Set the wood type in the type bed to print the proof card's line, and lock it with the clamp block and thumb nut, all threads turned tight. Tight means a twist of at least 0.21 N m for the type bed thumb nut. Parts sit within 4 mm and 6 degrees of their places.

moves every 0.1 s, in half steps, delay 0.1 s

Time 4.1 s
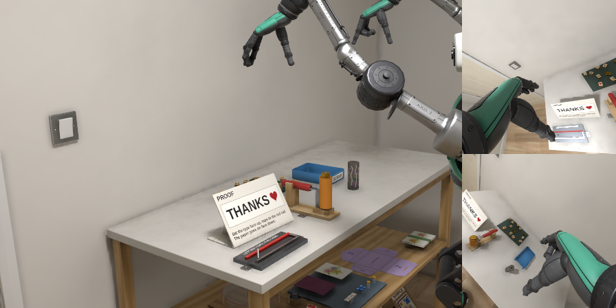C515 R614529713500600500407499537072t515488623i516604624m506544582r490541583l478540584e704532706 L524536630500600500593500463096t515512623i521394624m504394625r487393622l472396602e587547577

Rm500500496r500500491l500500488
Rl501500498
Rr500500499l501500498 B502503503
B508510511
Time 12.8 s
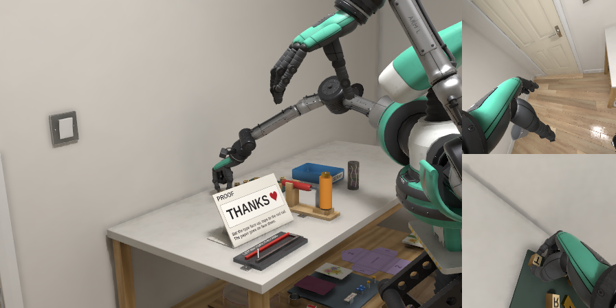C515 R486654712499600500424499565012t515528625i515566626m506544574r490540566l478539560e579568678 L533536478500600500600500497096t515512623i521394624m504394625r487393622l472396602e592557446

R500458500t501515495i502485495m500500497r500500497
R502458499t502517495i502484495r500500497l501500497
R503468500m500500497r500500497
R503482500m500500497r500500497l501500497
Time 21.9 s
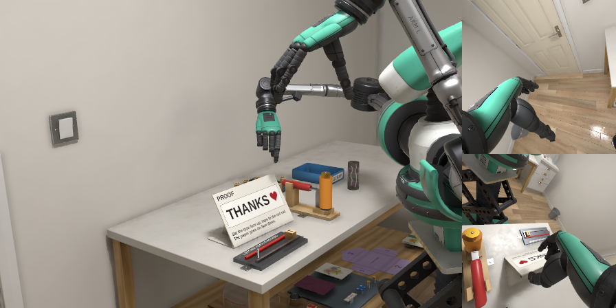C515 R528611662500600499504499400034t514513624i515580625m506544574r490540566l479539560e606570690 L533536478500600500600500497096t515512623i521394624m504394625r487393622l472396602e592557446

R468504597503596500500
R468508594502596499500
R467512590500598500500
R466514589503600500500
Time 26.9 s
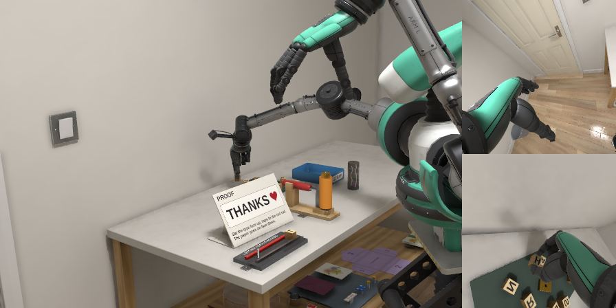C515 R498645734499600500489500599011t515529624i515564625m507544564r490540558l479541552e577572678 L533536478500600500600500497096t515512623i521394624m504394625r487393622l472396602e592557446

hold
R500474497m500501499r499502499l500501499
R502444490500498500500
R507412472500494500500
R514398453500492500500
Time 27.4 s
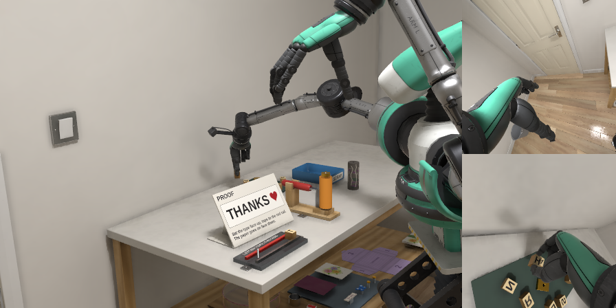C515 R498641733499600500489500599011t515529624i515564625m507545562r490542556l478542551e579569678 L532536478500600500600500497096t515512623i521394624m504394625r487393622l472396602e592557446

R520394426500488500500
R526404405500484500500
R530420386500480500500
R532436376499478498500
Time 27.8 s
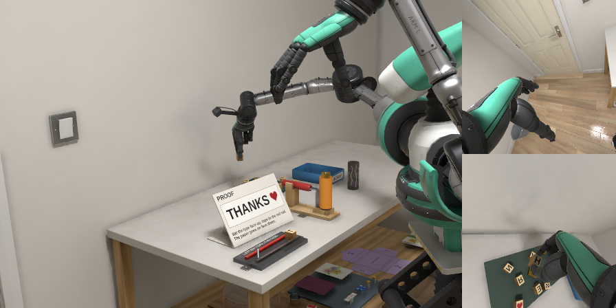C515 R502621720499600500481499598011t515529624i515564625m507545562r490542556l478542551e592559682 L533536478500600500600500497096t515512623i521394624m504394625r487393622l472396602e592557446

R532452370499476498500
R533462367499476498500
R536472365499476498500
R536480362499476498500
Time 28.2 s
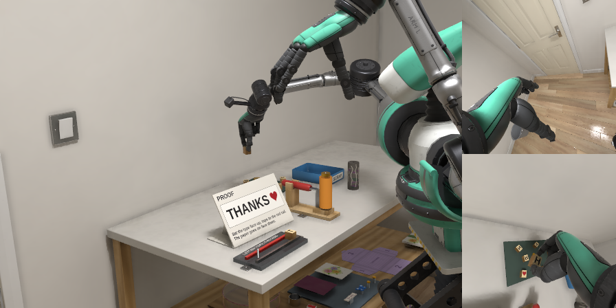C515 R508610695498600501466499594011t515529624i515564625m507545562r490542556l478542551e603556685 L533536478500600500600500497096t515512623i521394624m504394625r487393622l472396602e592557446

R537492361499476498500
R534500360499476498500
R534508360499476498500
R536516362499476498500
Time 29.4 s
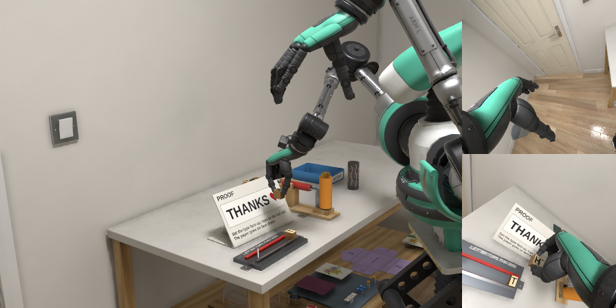C515 R529627618498600501428498569011t515529624i515564625m507545562r490542556l478542551e586542669 L533536478500600500600500497096t515512623i521394624m504394625r487393622l472396602e592557446

R509584471e443552486
R502562485497496500500
R502534493
hold
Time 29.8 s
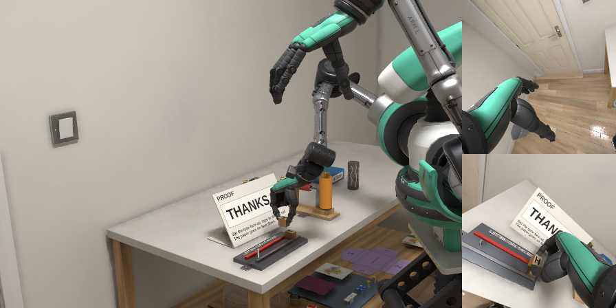C515 R531643611499600500424499565011t515529624i515564625m507545562r490542556l478542551e573553665 L532536478500600500600500497096t515512623i521394624m504394625r487393622l472396602e592557446

hold
hold
hold
R502514496499500498500
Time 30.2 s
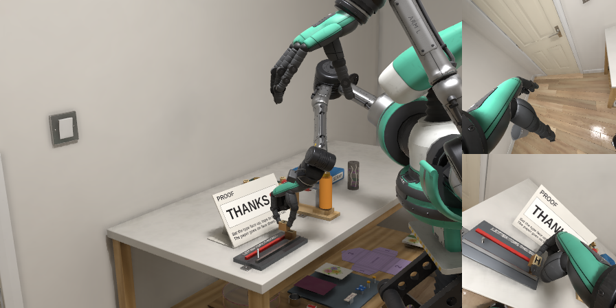C515 R531645611499600500424499565011t515529624i515564625m507545562r490542556l478542551e572553665 L533536478500600500600500497096t515512623i521394624m504394625r487393622l472396602e592557446

R505526490
R503532492
R503528497
R503524503
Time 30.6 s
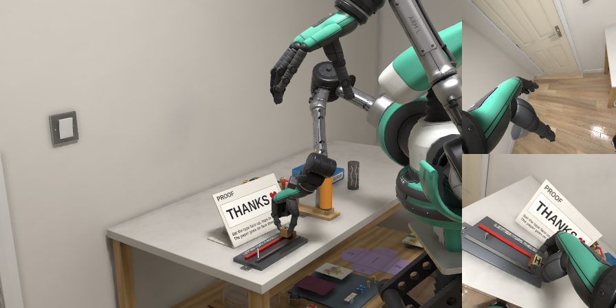C515 R532650609499600499424500565011t515529624i515564625m507545562r490542556l478542551e569555663 L533536478500600500600500497096t515512623i521394624m504394625r487393622l472396602e592557446

R504518505
R505512506
R507508508
R505504506
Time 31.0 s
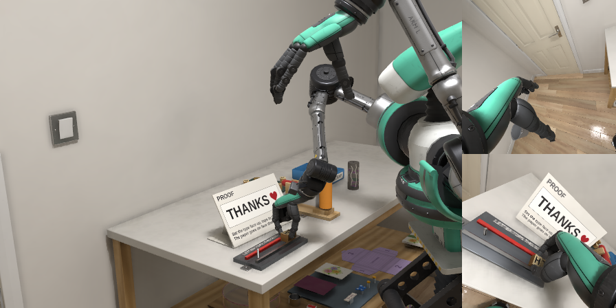C515 R533653610499600499424500565011t515529624i515564625m507545562r490542556l478542551e568557663 L533536478500600500600500497096t515512623i521394624m504394625r487393622l472396602e592557446

R503504503
hold
hold
R501502502
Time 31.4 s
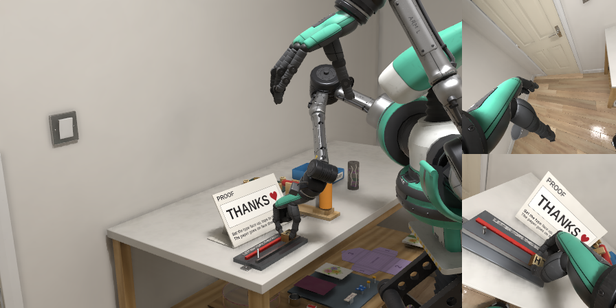C515 R533654611499600499424500565011t515529624i515564625m507545562r490542556l478542551e568557663 L533536478500600500600500497096t515512623i521394624m504394625r487393622l472396602e592557446

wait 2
Rt501509498i501491498
Rt501500500i500499500
Rt500499500i500501500
Rt500498500i500501500
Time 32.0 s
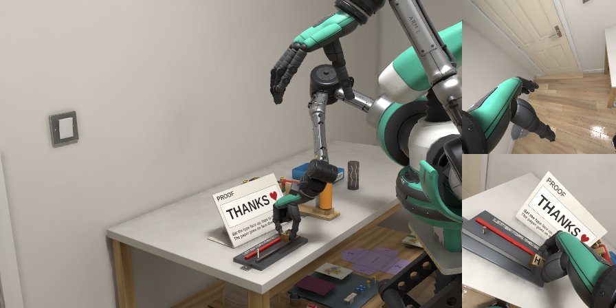C515 R533654611499600499424500565013t516528624i515565626m507545562r490542556l478542551e568557663 L533536478500600500600500497096t515512623i521394624m504394625r487393622l472396602e592557446

Rt499498500i500502500
Rt499498500i500503500
Rt500492500i500509500m500499504r500500503l500499503
Rt500488500i500513500m500498507r500499504
Rm500499508r500497504l501498506
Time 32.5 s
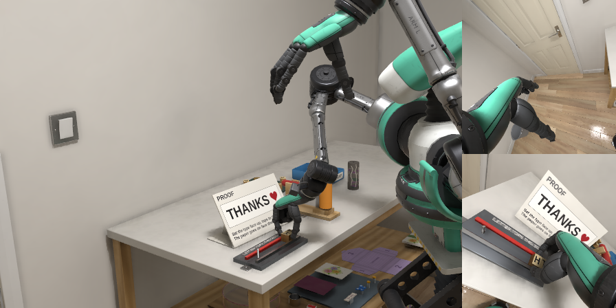C515 R533654611499600499424500565018t515524624i515570626m507545563r490542557l478542551e568557663 L533536478500600500600500497096t515512623i521394624m504394625r487393622l472396602e592557446

Rm500500506r500499505l500499503
Rm500500505l501498503
Rr500500504l501499503
Rr500500502
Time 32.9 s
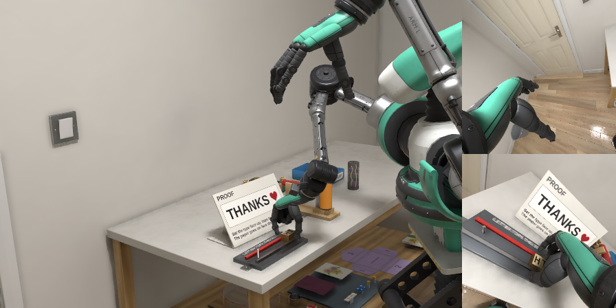C515 R533654611499600499424500565033t515514624i515580626m507544572r490540563l478540556e568557663 L533536478500600500600500497096t515512623i521394624m504394625r487393622l472396602e592557446

Rr500500502
R500490500l500500501
R500472500r500500501
R500444503
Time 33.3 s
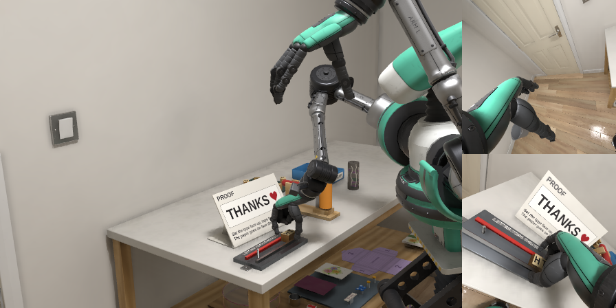C515 R533654611499600499424500565033t515513624i515580626m507543574r490540565l479539559e568557663 L533536478500600500600500497096t515512623i521394624m504394625r487393622l472396602e592557446

R500420506
R499396517502502499500
R495380534500506497500
R491378559499510498500e590490560
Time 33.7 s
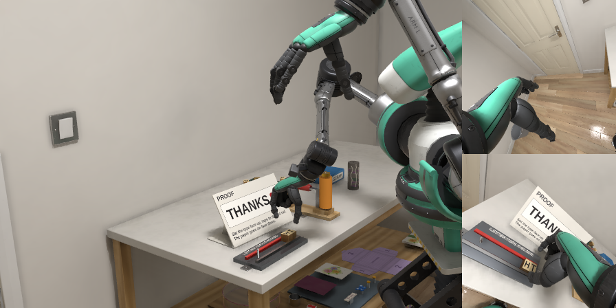C515 R533639612499600500424500565033t515513624i515580626m507543574r490540566l479539559e577551668 L533536478500600500600500497096t515512623i521394624m504394625r487393622l472396602e592557446

R486388584500514500500e591514564
R481408605500516500500e585532561
R478430620502520499500e574544554
R476452630502522499500e566552548
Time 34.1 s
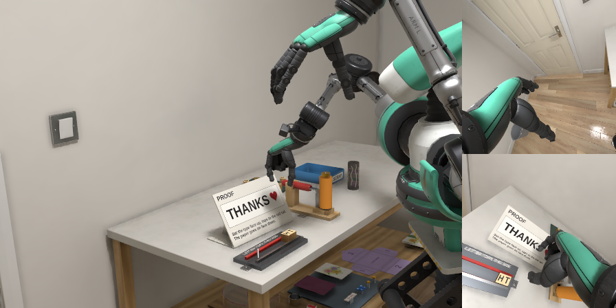C515 R530617627499600499430500571033t515513624i515580626m507543574r490540566l479539559e594552680 L533536478500600500600500497096t515512623i521394624m504394625r487393622l472396602e592557446

R474470637502522499500e553560539
R474486640502524499500
R474498643502524499500
R474510643503524500500
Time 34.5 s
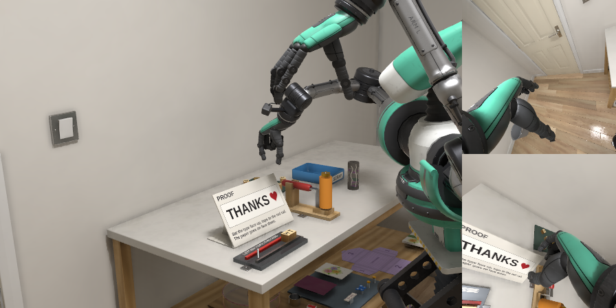C515 R524609653500600499441501581033t515513624i515580626m507543574r490540566l479539559e606564689 L533536478500600500600500497096t515512623i521394624m504394625r487393622l472396602e592557446

R474520643503524500500
R473528641503524500500
R474534640503522500500
R473540639503522500500
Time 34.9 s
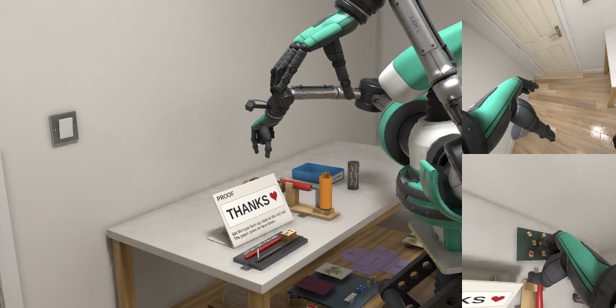C515 R519612681500600499455501589033t515513624i515580626m507543574r490540566l479539559e610571691 L533536478500600500600500497096t515512623i521394624m504394625r487393622l472396602e592557446

R474548637503522500500
R474552634504522502500
R476560633504522502500e464494492
R478566629503522500500
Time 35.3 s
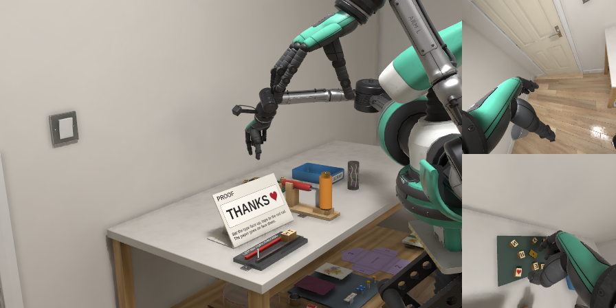C515 R513621708500600499468501595033t515513624i515580626m507543574r490540566l479539559e607571691 L533536478500600500600500497096t515512623i521394624m504394625r487393622l472396602e592557446

R478574623503522500500
R479576609503518503500
R483578590503514503500
R487572564504510502500
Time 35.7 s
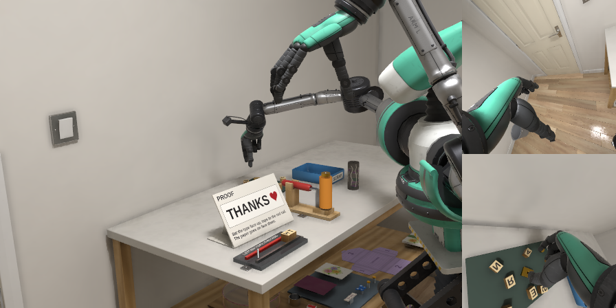C515 R509635732500600499482501598033t515513624i515580626m507543574r490540566l479539559e595570687 L533536478500600500600500497096t515512623i521394624m504394625r487393622l472396602e592557446

R493560538503506500500
R497542518
R498520507
hold
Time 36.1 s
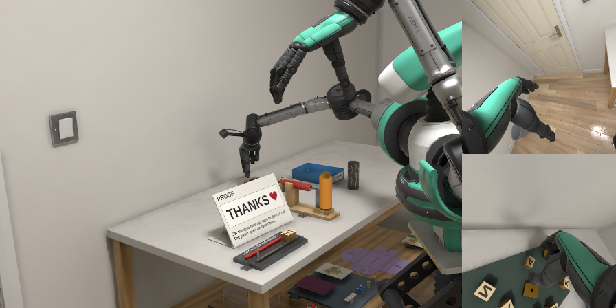C515 R507647741500600499486501599033t515513624i515580626m507543574r490540566l479539559e587574684 L532536478500600500600500497096t515512623i521394624m504394625r487393622l472396602e592557446

hold
R500500500
hold
hold
R501512502501502502500t500505500i500495500
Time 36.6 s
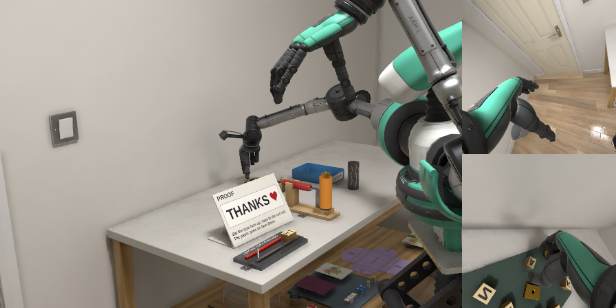C515 R507648741500600500486500599033t515513624i515580626m507543574r490540566l479539559e586574684 L533536478500600500600500497096t515512623i521394624m504394625r487393622l472396602e592557446

R501524502e488500495
R501532502t500505500i500495500e485502492
R500528500t500504500i500494500e483504493
R501522502t500504500i500494500e490506495
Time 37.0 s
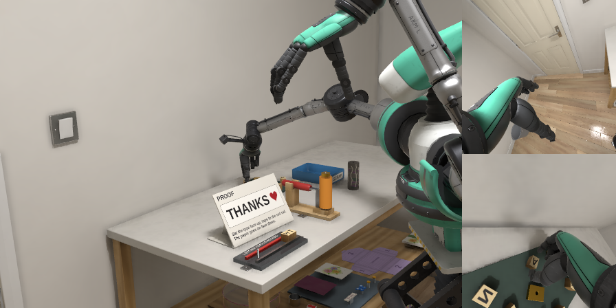C515 R507651741499600500487500599027t515518624i515576626m507543574r490540566l479539559e584574683 L533536478500600500600500497096t515512623i521394624m504394625r487393622l472396602e592557446

R500512500500500500500t500504500i500494500
Rt500504500i500494500
R500502500t500504500i500494500
Rt500504500i500494500
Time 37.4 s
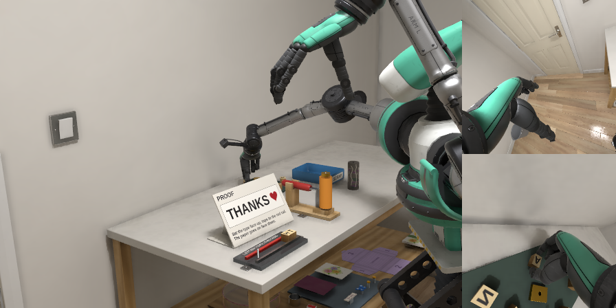C515 R507655741499600500487500599017t515523624i515567626m507543574r490540566l479539559e583575682 L533536478500600500600500497096t515512623i521394624m504394625r487393622l472396602e592557446

Rt499504500i500494500
R500498500t500505500i501493500
Rt500504499i501495498
R500494500t501510497i502489496m500500498r500500498l500501498
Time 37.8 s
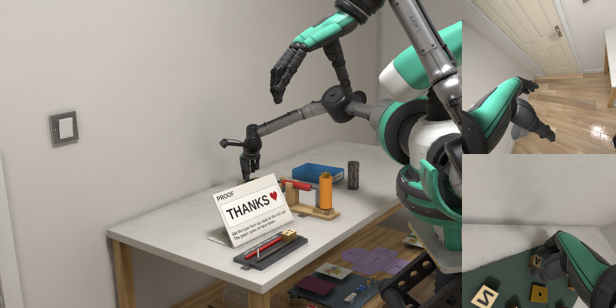C515 R507655741499600500487500599013t515525625i515563627m507543574r490540566l479539559e583576682 L533536478500600500600500497096t515512623i521394624m504394625r487393622l472396602e592557446

R500488500t502517495i503484494m500500497r500500497l501500497
R502472499t502518495i502484494m500500497l501501497
R502460499t502518495i502483494m500500497r500500497l501501497
R502458499m500500497r500500497
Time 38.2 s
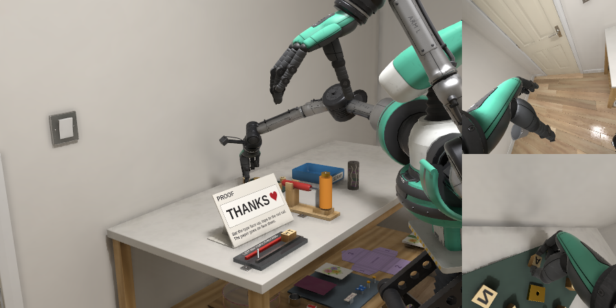C515 R507652741499600500487500599011t515526624i516562625m507543571r490540563l479539557e584574682 L533536478500600500600500497096t515512623i521394624m504394625r487393622l472396602e592557446

R500468500m500500497l500500498
R500482500m500500497r500501497l500500498
hold
Rm500500497r500501497l500501498
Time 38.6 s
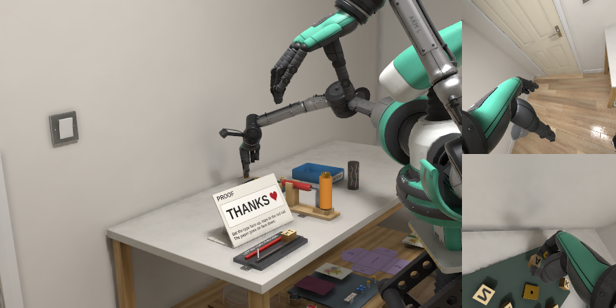C515 R507646741499600500487500599011t515526624i515562625m507544567r490541560l479540554e585572683 L533536478500600500600500497096t515512623i521394624m504394625r487393622l472396602e592557446

hold
hold
R500474497500496500500m500501498r500501498l500501499
R502448493500488500500
R504424478500466500500
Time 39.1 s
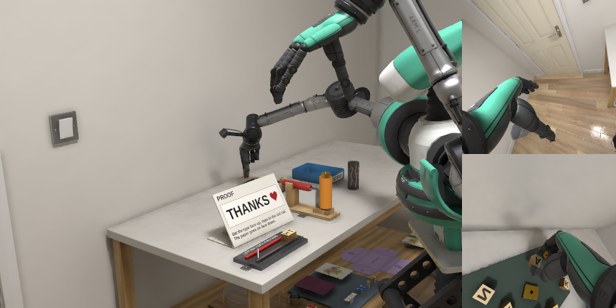C515 R507645741499600500486500599012t515526624i515562625m507544564r490542557l478541552e586571683 L533536478500600500600500497096t515512623i521394624m504394625r487393622l472396602e592557446

R508416461499442498500
R511418445499420498500
R511428437497408500500
R509442431498402501500
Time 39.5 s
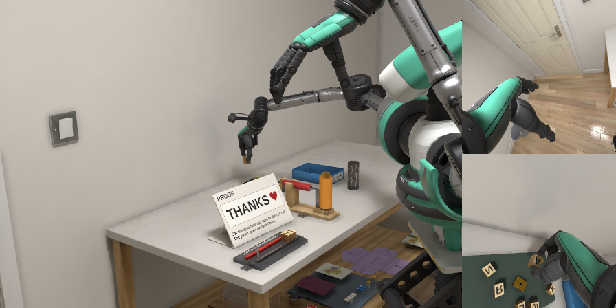C515 R508629734500600500453500588012t515526624i515562625m507545563r490542556l478542551e602569689 L533536478500600500600500497096t515512623i521394624m504394625r487393622l472396602e592557446

R507450427498398501500
R510458424499398498500
R514464422499398498500
R512468420497398500500
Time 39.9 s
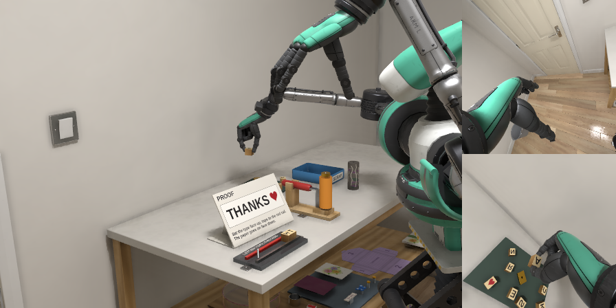C515 R510618720500600500408500539012t515526624i515562625m507545563r490542556l478542551e615580693 L533536478500600500600500497096t515512623i521394624m504394625r487393622l472396602e592557446

R514472419497396500500
R514474416497398500500
R516478412497398500500
R516480409497400500500e466456492
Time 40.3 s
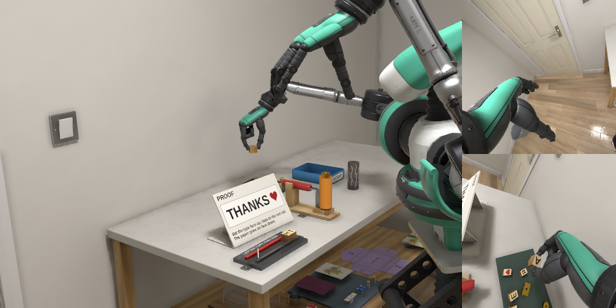C515 R512613706500600501402500479012t515526624i515562625m507545563r490542556l478542551e615579693 L533536478500600500600500497096t515512623i521394624m504394625r487393622l472396602e592557446

R516484406497402500500
R515488402497404500500
R515490399497406500500
R515496396499408498500
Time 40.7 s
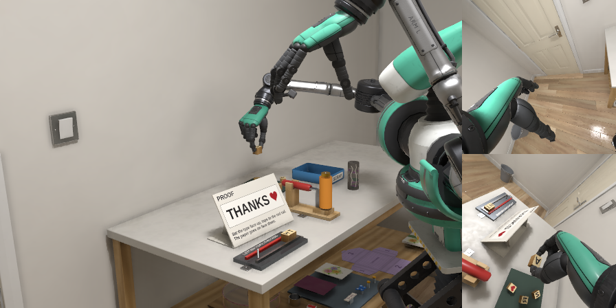C515 R516609686499600501443500418012t515526624i515562625m507545563r490542556l478542551e608570691 L533536478500600500600500497096t515512623i521394624m504394625r487393622l472396602e592557446

R517500392499410498500
R517504386497414497500
R517510383497418497500 L500500500
R518516381499422498500
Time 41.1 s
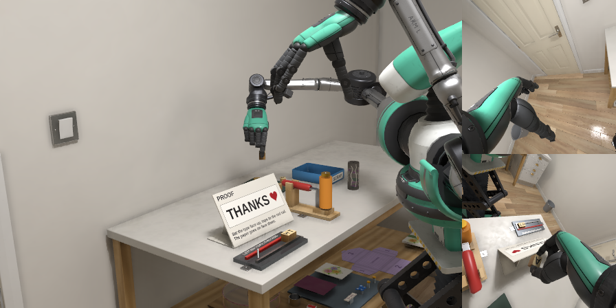C515 R519609665499600501501501400012t515526624i515562625m507545563r490542556l478542551e598563686 L533536478500600500600500497096t515512623i521394624m504394625r487393622l472396602e592557446

R518522378499428498500
R519530374499436498500
R521538375499444498500
R519548377497454500500
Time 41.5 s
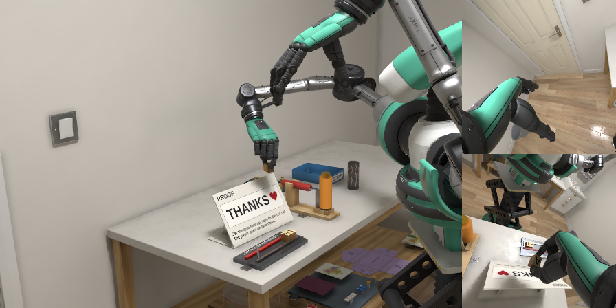C515 R523613641500600501549501413012t515526624i515562625m507545563r490542556l478542551e588558680 L533536478500600500600500497096t515512623i521394624m504394625r487393622l472396602e592557446

R519560382497464500500
R515576390497472500500
R515588402498480501500
R510594427498488501500
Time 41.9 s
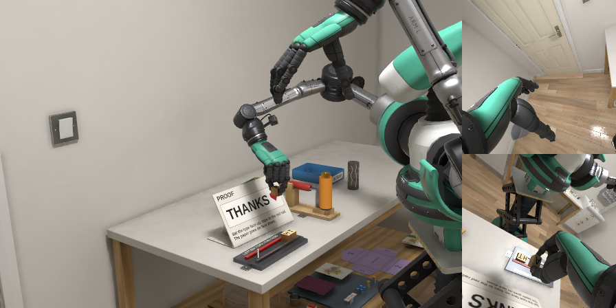C515 R527623620500600500570500428012t515526624i515562625m507545563r490542556l478542551e577557672 L533536478500600500600500497096t515512623i521394624m504394625r487393622l472396602e592557446

R507590451
R504576475
R502558490498500501500
R500532497
